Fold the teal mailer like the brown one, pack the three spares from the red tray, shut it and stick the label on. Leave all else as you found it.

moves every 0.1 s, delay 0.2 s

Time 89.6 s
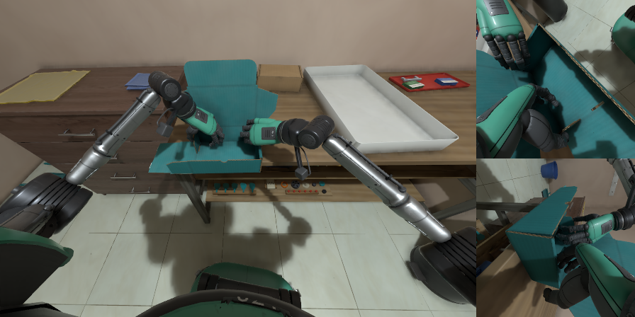C551 R515590351501569572400501500046t515518624i521577625m504580625r488577621l473579609e594577260 L466593350469592525405468497064t515487624i521419625m505397626r487398622l472401605e405571285 E509543

R495483499483501500500 L494469490497495497500m500512500r500512500l500512503
R492493500483501500500 L490484491493490492500m500513500r500512500l499505501
R487499500483502500500 L486495491491487490500i500501500m500499500r500509500l499502499
R482499500483502500500 L485497491491487489500t500491500i500505500m500498500
R479499499483503500500 L485497491491487489500t500501500i501500500m500504500l500496498
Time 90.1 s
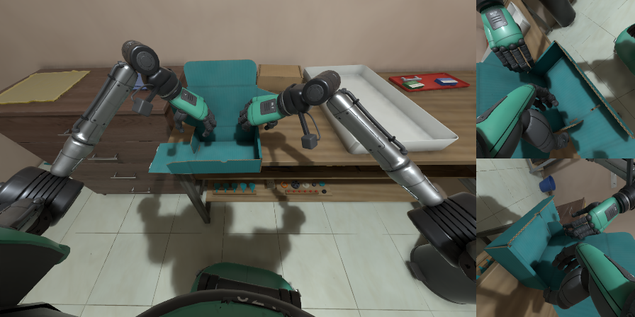C551 R512582350501588548400500501045t515517624i521577625m504577625r488577621l473579609e587570272 L462580345475596514404476488056t515487624i521419625m504414625r487416622l473417611e402569284 E509543

R478499498483503500500 L485497491491486489500t500497500i500502500m500505500l500499499
R480500498485503501500 L486498490491486489500t500505500i500497500m500507500
R483501498487503501500 L486498489491487488500
R488509499489503501500 L486499489491487488500i500498500
R490518499490503501500 L487499489491487489500
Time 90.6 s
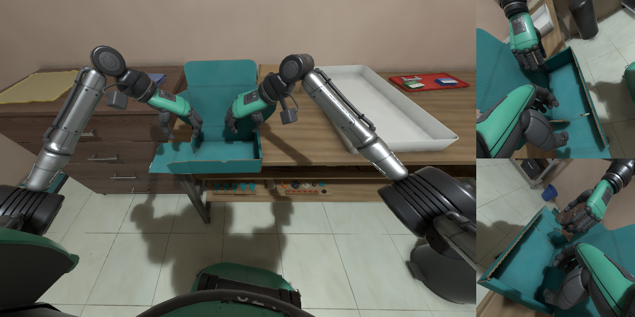C551 R502583348502598521400500506045t515517624i521577625m504577625r488577621l473579609e576565280 L455579339494600495406493468053t515486624i521419625m504417625r487418622l473416609e396571275 E509543

R492532499491503501500 L487499489491487489500
R493541499492503501500 L487499489492487489500
R494543499494502501500 L488500488492487489500e497512477
R496538500496502501500 L489500488491487489500e500513477
R499528500 L489500488490487490500e501512478
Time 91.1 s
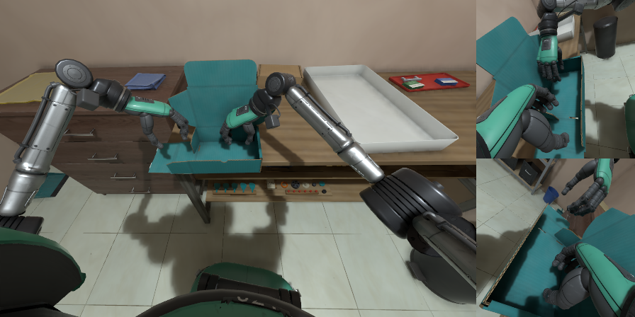C551 R497599347501600505401500511045t515517624i521577625m504577625r488577621l473579609e570570280 L449578332518597482416505446054t515488624i521419625m504418625r487418622l473416609e392575264 E509543

R500519500 L489500488490486490500
R500514500 L491502487490487491500
R500514500 L492503488491487491500
R501517501 L492504489491487491500
R502518501499500500500t500502500 L492506489490486491500
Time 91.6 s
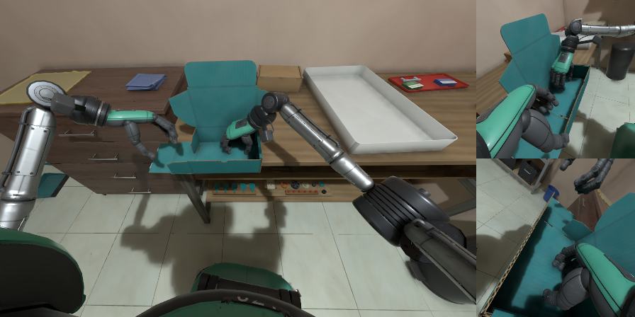C551 R497607348500600504401500512046t515516624i521576625m504577625r488577621l473579609e568572279 L445579326540588473433508427054t515488624i521419625m504418625r487418622l473416609e393582253 E509543

R502519501t500508500i500498500m500499500 L492508489490486491500
Rt500510499i500497500m500498500 L493510489490486490500
L493510488491486489500
L494511488491486489500
L494512488492486489500
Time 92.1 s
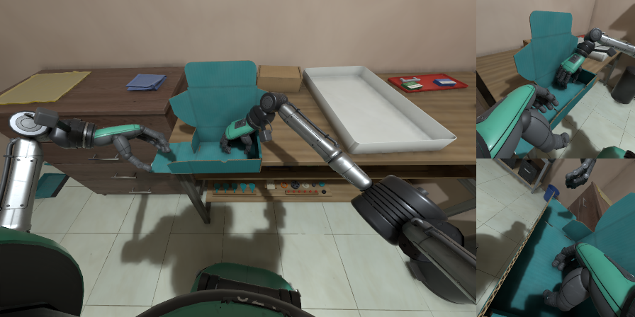C551 R496607348501600504401500512046t515515624i521575625m504576625r488577621l473579609e568572280 L442582320560575472453505412054t515488624i521419625m504418625r487418622l473416609e397587242 E509543

Rt500509500 L495513489493486489500
Rt500508500i500498500 L496513490494487489500
Rt500507500 L497513491494488489500
L498513493495489489500
Ri500499501 L499513495497489489500
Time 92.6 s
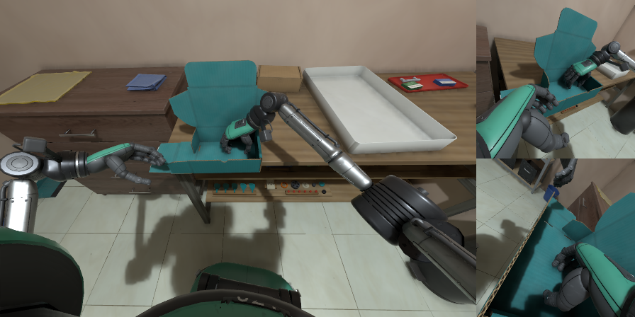C551 R496607348501600504401500512046t515515624i521575625m504575625r488577621l473579609e568572280 L440587313581556483479500402054t515488624i521419625m504418625r487418622l473416609e410594222 E509543

L502513497498491490500
Rt500506500m500501500 L506514499499492491500e521502481
L510515501499493492500e513497481
L513515503499494493500e508495481
L510511503500496495500e504496488
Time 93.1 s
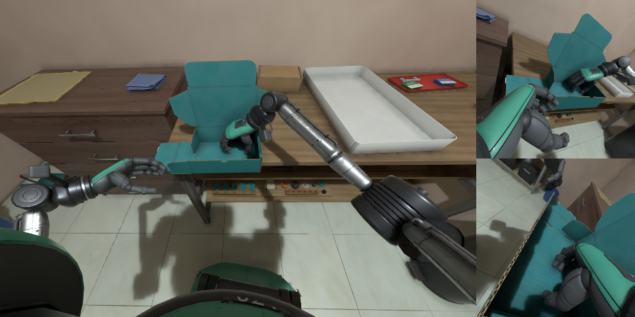C551 R496607348500600504401500512046t515514624i521575625m504576625r488577621l473579609e568572280 L442593310591541496495500400054t515488624i521419625m504418625r487418622l473416609e421595211 E509543

hold
hold
L500500503499500500500
L500501503
L500501504
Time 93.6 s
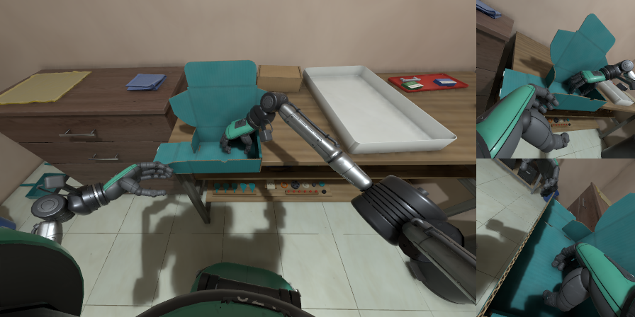C551 R496607348500600504401500512046t515514624i521575625m504576625r488577621l473579609e568572280 L445596311593537499499500400054t515488624i521419625m504418625r487418622l473416609e422594208 E509543

L499500513e486497505
L499499524e476497514
L500499528e480500520
L502499527500499500500e490504520
L506500522500495500500
